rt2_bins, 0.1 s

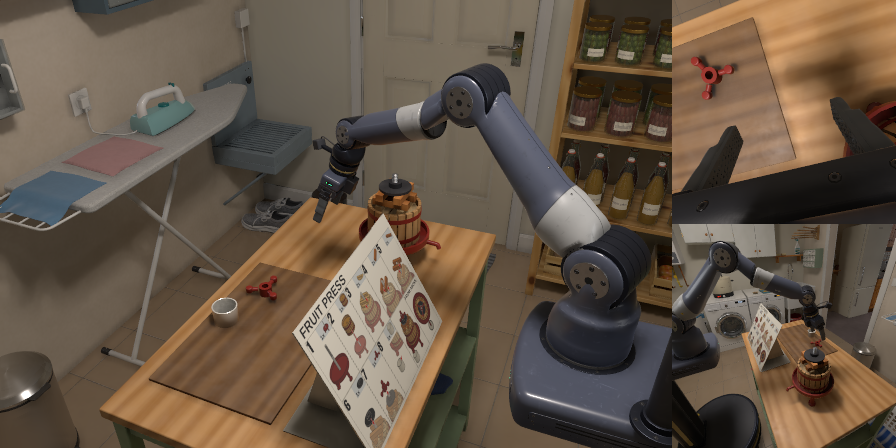R 680 -220 206, 35 -1 -94, -4 -100 -1, 87. Base. Camera 127 928 942, 36 -77 -52, -91 -40 -3

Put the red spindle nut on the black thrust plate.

0 138 143 115 128 128 128 52 128 128 128
